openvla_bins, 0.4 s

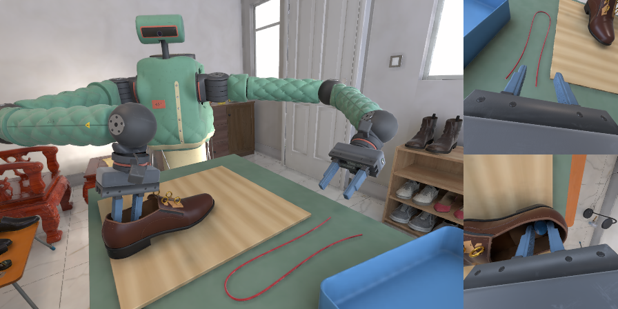R -222 146 482, -14 98 15, -72 0 -70, 25. L 246 80 544, -64 73 -25, -58 -24 78, 52. Base. Camera 344, -5 -95 -32

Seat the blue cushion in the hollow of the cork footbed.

127 128 127 128 128 128 57 128 128 128 128 128 128 121 128 128 128
